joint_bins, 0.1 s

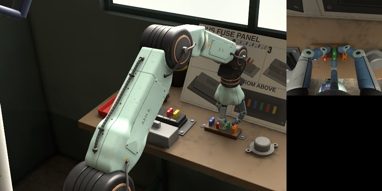R joints 28 36 75 6 59 112, 506 -278 38, -1 0 -100, -79 -61 1, 32, tips 0 -20 146, 17 10 147, -28 16 147. Torso joints 158. Base. Camera -704 -264 866, 84 19 -51, 18 -98 -6

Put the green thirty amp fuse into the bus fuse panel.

128 128 128 128 128 128 49 128 129 128 127 128 128 128 128 128 128 128 128 128
